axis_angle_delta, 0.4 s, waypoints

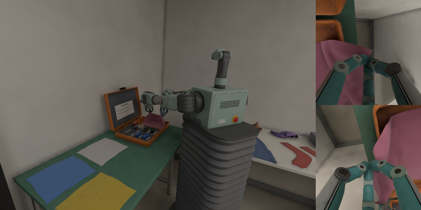R 662 46 98, 19 4 -98, 6 100 5, 0, tips 0 -5 148, 9 7 147, -6 4 148. L 772 150 118, 46 -31 -83, 79 -28 54, 0, tips 0 4 147, 8 -3 148, -7 -4 149. Base. Camera -601 677 622, 87 -39 -28, -40 -92 4

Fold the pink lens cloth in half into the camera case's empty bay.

right position: -0.4 0.5 0.0; rotation: 0.56 0.83 0.00 0.8; gripper: 0.3; thumb: 0.0 1.4 -0.8; index: -1.6 -1.0 -1.0; middle: 1.6 -0.9 -1.1
left position: -0.4 0.4 -0.1; rotation: 0.68 0.73 0.10 0.8; gripper: 0.6; thumb: 0.0 -1.3 -0.7; index: -1.8 0.8 -1.1; middle: 1.9 1.1 -1.2
base: 0.0 0.0 0.0
